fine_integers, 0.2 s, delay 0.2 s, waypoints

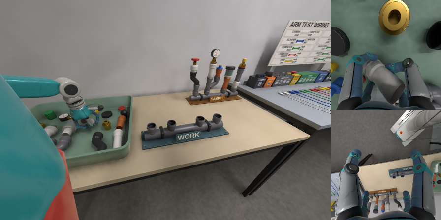R 486 -100 468, 0 0 -100, 0 100 0, 126, tips 0 -73 123, 72 0 123, 0 72 123, -72 0 123. L 189 629 24, 5 7 -100, 13 -99 -7, 28, tips 0 8 114, 32 0 122, 0 -33 122, -7 0 113. Base. Head 43 33. Camera 141 61 397, 61 57 -55, 68 -73 0
48615,-9951,46765,11,-31391,9,12610,0,-7261,12319,7241,0,12326,0,7244,12325,-7240,0,12327,18930,62943,2415,-30645,-1920,-834,2774,0,828,11403,3241,0,12223,0,-3285,12241,-733,0,11328,0,0,0,7492,5792

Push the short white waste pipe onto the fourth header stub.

48649,-9957,46753,-4,-31407,2,12610,0,-7253,12323,7235,0,12329,0,7235,12329,-7235,0,12329,18937,62939,2418,-30720,-1803,-743,1204,0,628,11403,-117,0,10605,0,63,10651,-33,0,11028,5,1,6,7382,5780
